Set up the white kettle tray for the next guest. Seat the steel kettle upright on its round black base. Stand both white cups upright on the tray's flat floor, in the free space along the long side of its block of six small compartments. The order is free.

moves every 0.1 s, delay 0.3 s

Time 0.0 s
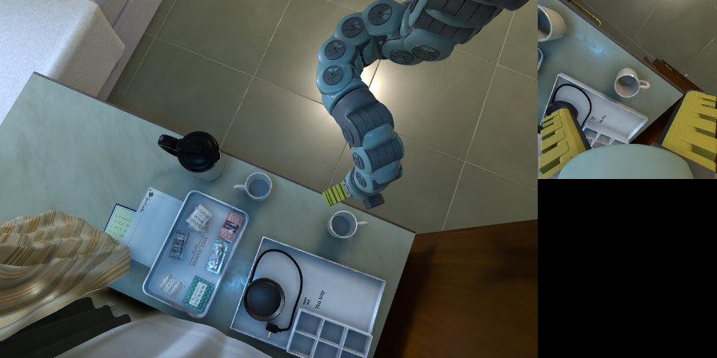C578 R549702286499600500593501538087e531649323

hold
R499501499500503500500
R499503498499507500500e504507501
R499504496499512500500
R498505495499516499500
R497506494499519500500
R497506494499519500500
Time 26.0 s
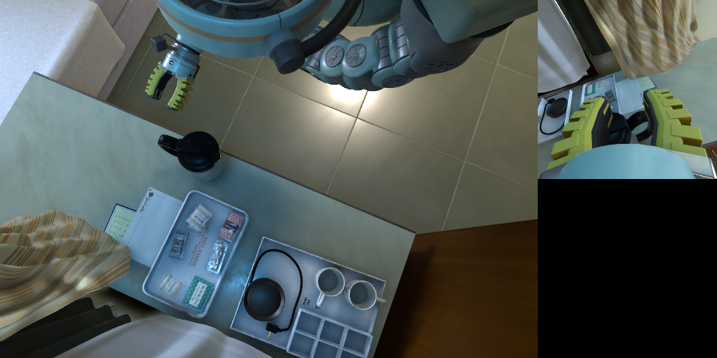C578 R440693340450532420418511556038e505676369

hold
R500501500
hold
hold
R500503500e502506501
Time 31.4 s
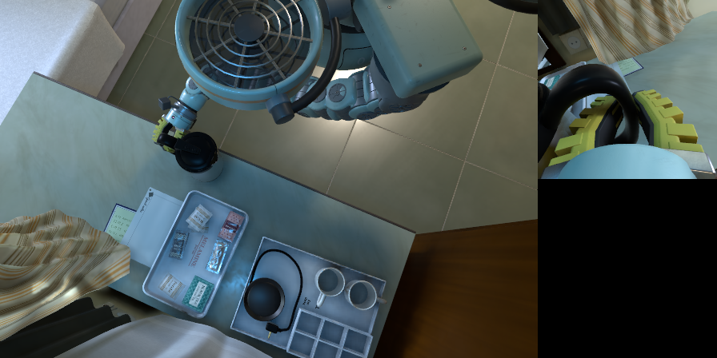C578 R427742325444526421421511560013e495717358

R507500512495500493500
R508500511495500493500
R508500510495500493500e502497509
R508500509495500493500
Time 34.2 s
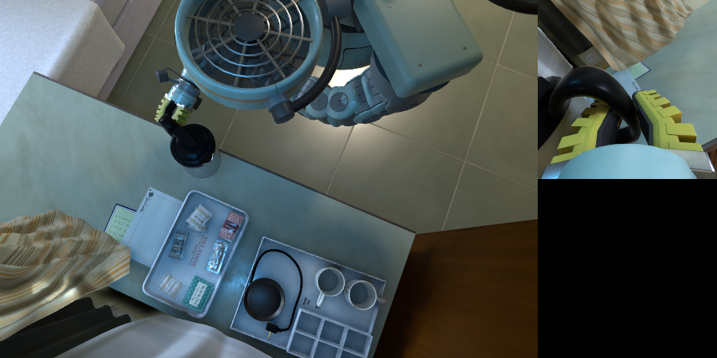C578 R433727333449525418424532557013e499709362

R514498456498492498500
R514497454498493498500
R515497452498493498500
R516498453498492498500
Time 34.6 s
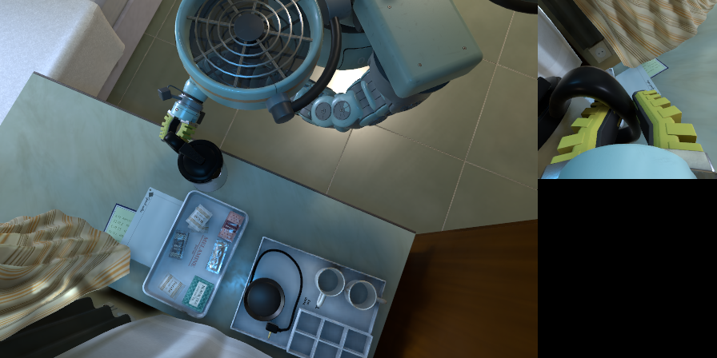C578 R438728319456526414420532550013e502714356

R516497454498493498500
R516497454499493498500
R515497454499494498500
R516496453499494498500
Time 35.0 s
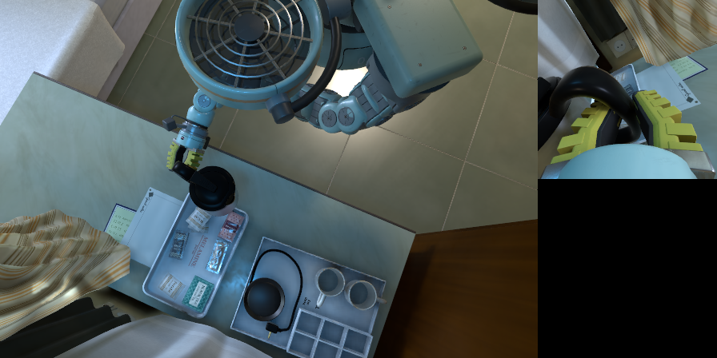C578 R445727299466526410415531542013e504718349

R516496453499494498500
R516496453498495498500
R517496454499495498500
R518495454499496498500
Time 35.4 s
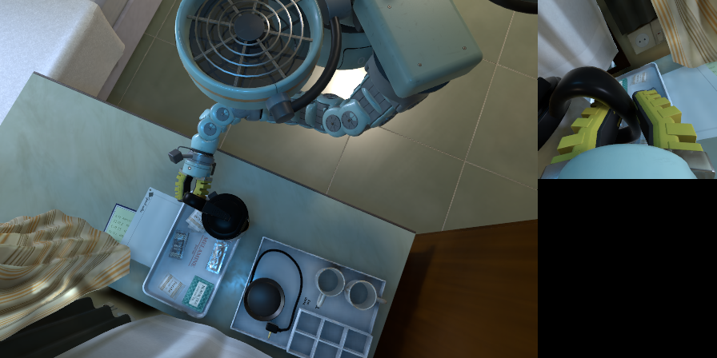C578 R452727279474527407411531534013e504719340

R517494454
R518495454499498497500
R518496455
R517498456499499497500
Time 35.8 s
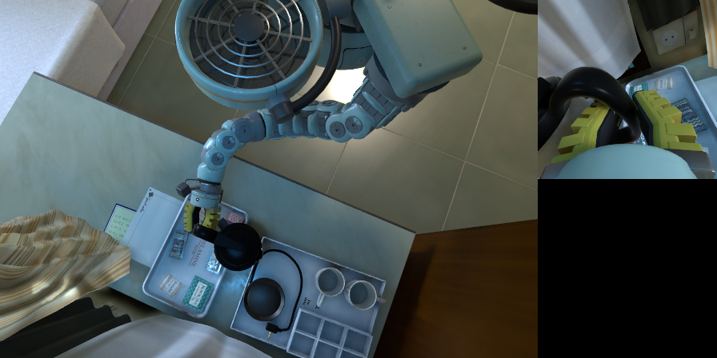C578 R459726260479527406409530529013e505719328

R517500456499499498500
R515504461499499498500
R513508468
R508512478
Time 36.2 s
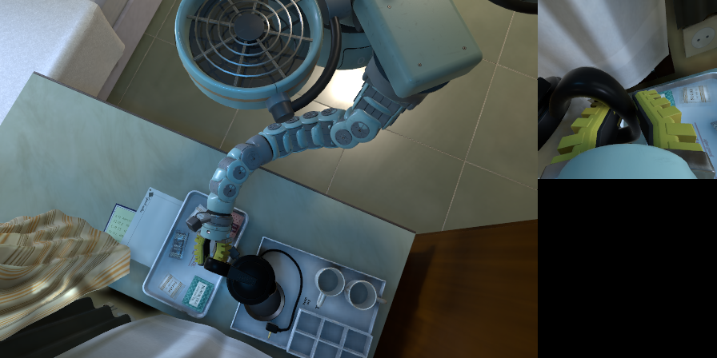C578 R467725241481527406409531527013e508719315

R504513487
R501511495
hold
R499500500
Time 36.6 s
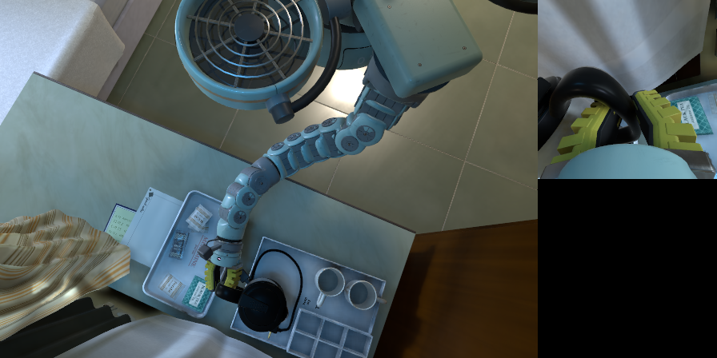C578 R472729228482527405408530526013e511721306

hold
hold
R500498499499500497500
R500499499
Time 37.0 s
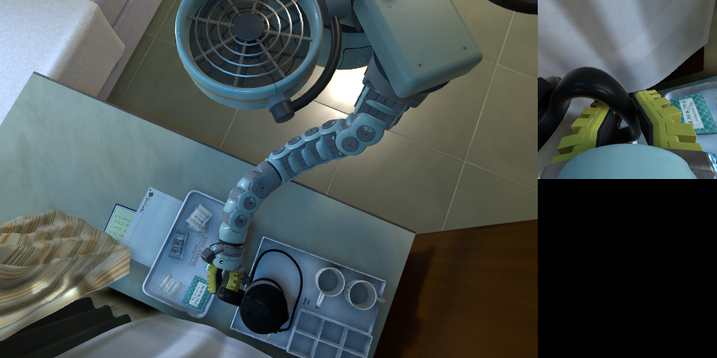C578 R472732228482527406408530526013e511722306

R500504499499500496500
R500511500500500496500
R501512500
R501509500500500497500
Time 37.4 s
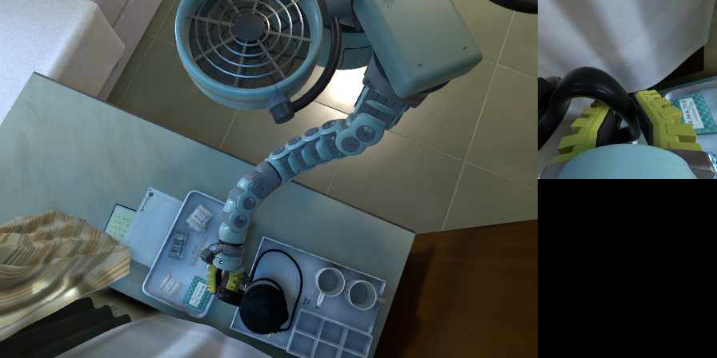C578 R472733228482528406409531526013e512722306

R500504499
hold
hold
hold
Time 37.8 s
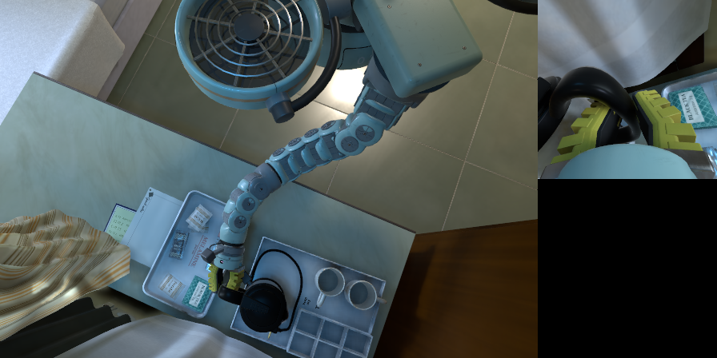C578 R472737228483529406409533527013e512724305

R501502499501500501529
hold
R502502499500500499500
hold
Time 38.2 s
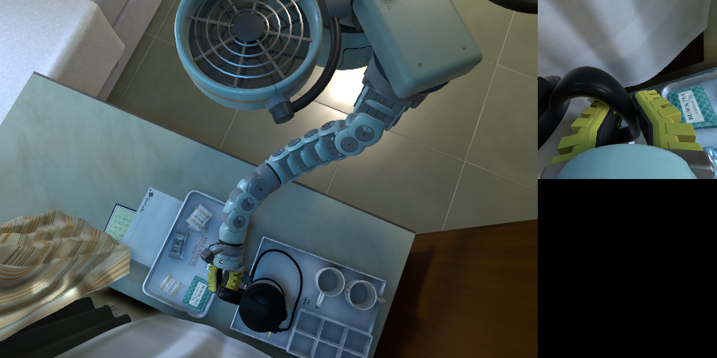C578 R472737228483529406409533527013e512724305

hold
hold
hold
hold
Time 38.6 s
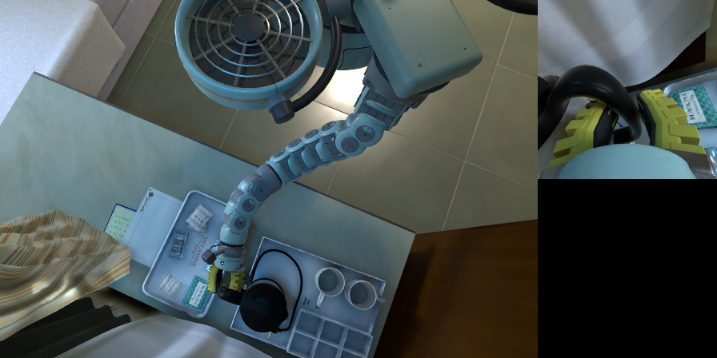C578 R473737228483529406409532527033e512724305

R500498505
R502495515
R504490526
R506485535
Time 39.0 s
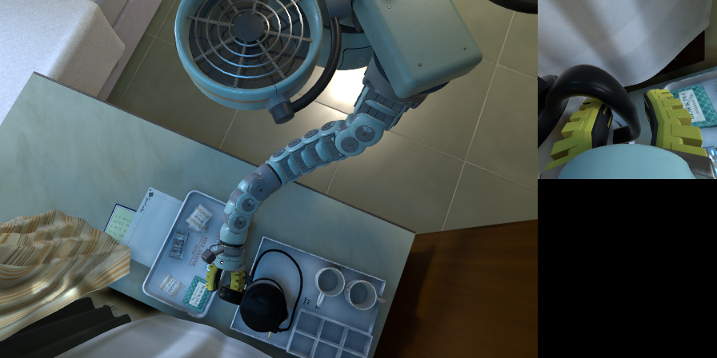C578 R473738228483529406409533527038e512724306

R507480539499499500540
R507476541499499500540
R507475539499500500540
R507475536500500499540
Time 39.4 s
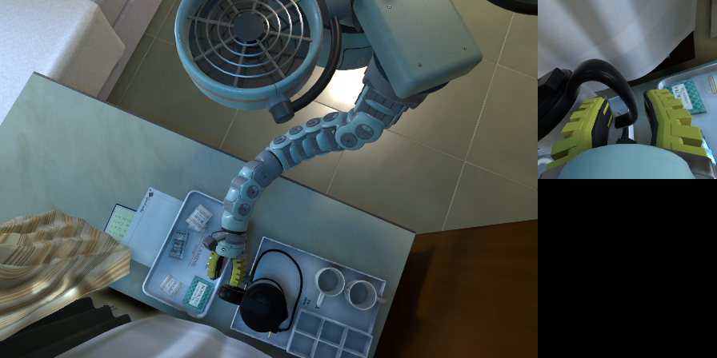C578 R474733240482529406409532527038e512723321

R506478530500499499540e501493528
R504482522499499500536
R501487514
R500494506
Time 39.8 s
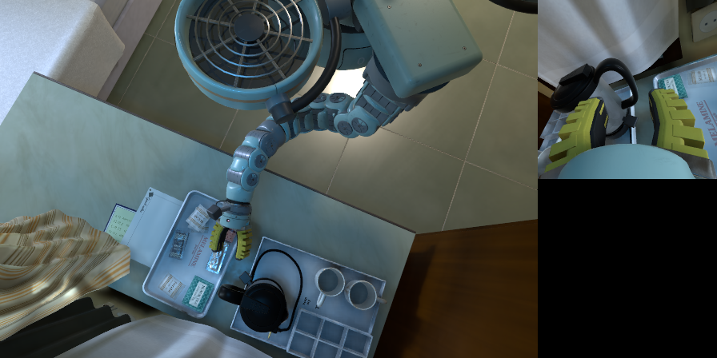C578 R478723256482530406409532528056e512718337

hold
hold
hold
hold
